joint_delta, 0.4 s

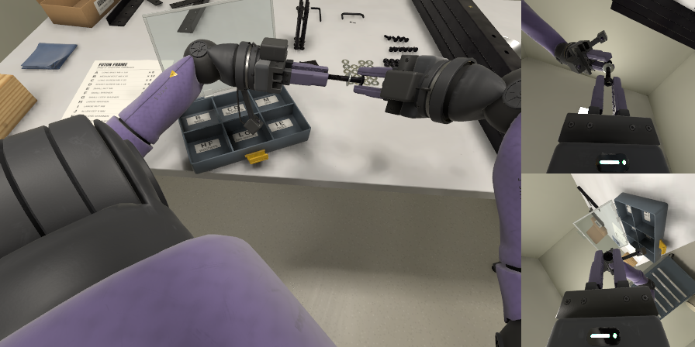R joints 66 -6 -44 71 -106 62 -102, 426 193 166, 6 90 -43, -44 -36 -82, 14. L joints -1 46 23 104 -53 58 123, 385 247 163, 64 -77 -1, 75 62 -21, 12. Torso joints 256. Camera 110 56 403, 34 41 -85, 76 -65 0

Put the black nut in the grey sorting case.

R499501500499501499497486 L465551479496572461774490 T501
